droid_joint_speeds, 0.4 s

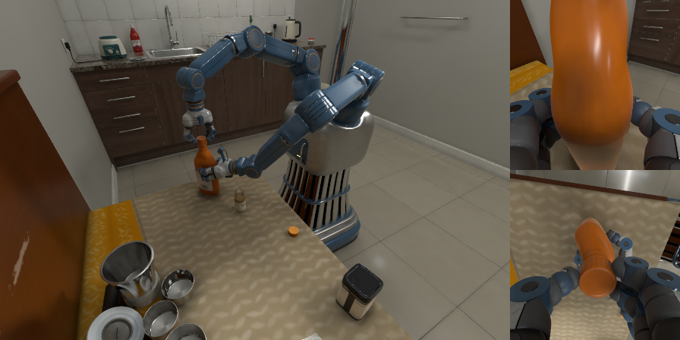R joints -13 67 5 51 -26 70 -158, 616 -26 270, -1 -1 -100, -100 -7 1, 29, tips 0 -26 116, 16 26 117, -15 26 117. L joints 23 81 20 87 112 37 -101, 605 -16 128, 63 -73 -28, -76 -65 0, 53, tips 0 39 115, 16 -37 117, -15 -37 117. Torso joints 81. Camera 802 794 681, -37 -73 -57, -89 46 -1

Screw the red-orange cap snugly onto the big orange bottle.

[0.01, 0.02, 0.00, 0.02, -0.01, -0.04, 0.00, 0.88, 0.000, 0.016, -0.011, -0.003, -0.013, -0.006, -0.001, -0.014, -0.007, 0.00, 0.00, 0.00, 0.00, 0.00, 0.00, 0.00, 0.66, 0.000, 0.000, 0.000, 0.000, 0.000, 0.000, 0.000, 0.000, 0.000, 0.000]
